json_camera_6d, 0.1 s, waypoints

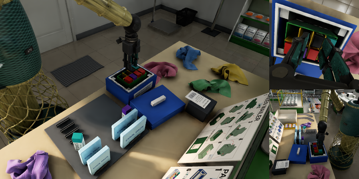R -22 -141 995, -4 72 70, 68 -49 55, 34. Base. Camera 756, 6 -72 -69
{"arm": {"position": [-0.022, -0.141, 0.995], "rotation": [-0.736, -0.495, 0.462, 0.676, -0.494, 0.548], "gripper": 0.034}, "base": [0.000, 0.000, 0.000]}

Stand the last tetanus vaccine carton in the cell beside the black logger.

{"arm": {"position": [-0.075, -0.069, 0.909], "rotation": [-0.851, -0.395, 0.346, 0.522, -0.576, 0.629], "gripper": 0.040}, "base": [0.000, 0.000, 0.000]}
